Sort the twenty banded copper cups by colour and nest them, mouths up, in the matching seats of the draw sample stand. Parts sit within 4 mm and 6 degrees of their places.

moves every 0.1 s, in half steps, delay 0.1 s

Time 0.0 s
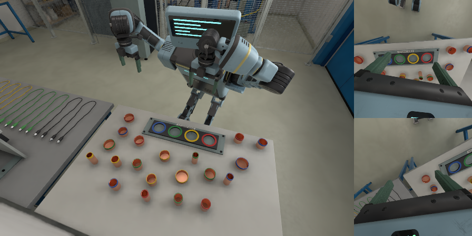C549 R437617443500600499583499444110e428584516 L530618398501600500583499445110e599593381

hold
R500496500 L500496500
R501486502e513474506 L501486502e490504491
R501472502e519454510 L501472502e485502486
R503460501e520444510 L501462502e483490489
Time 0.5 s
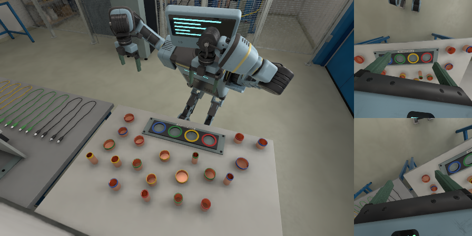C549 R437615444500600499583499444110e429582517 L530616398501600500583500445110e598593380

R500452500e521444505 L501454502498500501500e488476496
R500446500498500501500e521444505 L500446500e493464505
R500452500e517450505 L500450500e498460507
R501458502e511454502 L500458500e500460506
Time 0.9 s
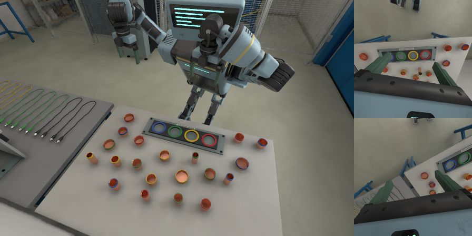C549 R438604444500600498583499444110e433570518 L530605398500600499584500445110e595588380

R500458500e511454502 L500460500e502458506
R500460500e511454500 L500462500e504460505
R500460500e509454501 L500460500e502460506
R500456500e511452502 L500456500e503456508
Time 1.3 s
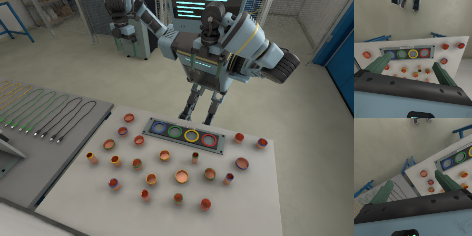C549 R438595444500600498583499444110e436560519 L530596398500600499583499445110e595579381

R500456500e511452502 L501456502e503456508
R501460502e510454503 L501458502e502458506
R500462500e510454503 L500460500e502460506
R500460500e511452500 L499458498e503458508
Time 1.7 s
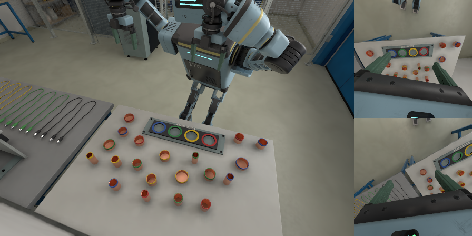C549 R438586444500600498583499444110e438549519 L530588399500600499583499445110e596570382

R500458500e511452500 L499460498e503458508
R499466498e509454501 L499466498e505462507
R497476497e506458500 L499476498e506466504
R497490497502500499500e501474497 L497490497502500499500e504480501
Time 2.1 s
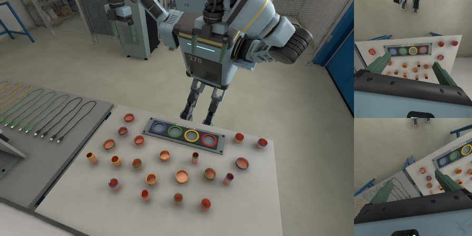C549 R438577444500600498583499444110e440539520 L530578398500600499583499445110e596561384

R499502496 L497500497
L499504498
hold
hold
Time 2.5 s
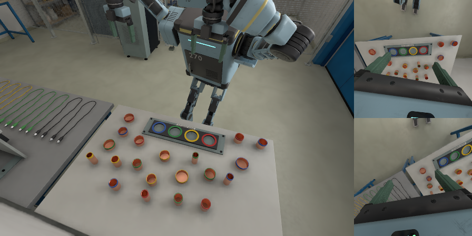C549 R437578443500600500583499444110e440536519 L530579398501600500583499445110e597559384

hold
R499498503
R497498503
R492496507500502500500
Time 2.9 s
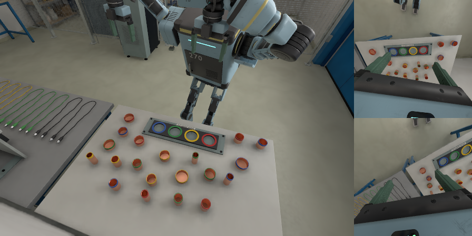C549 R437577443500600499583499444110e440536519 L530578398501600500583499445110e597558384

R488494515499504503500 L500498500
R482494521499506503500
R476492528499506503500e502496529
R472492534499508503500e505494537
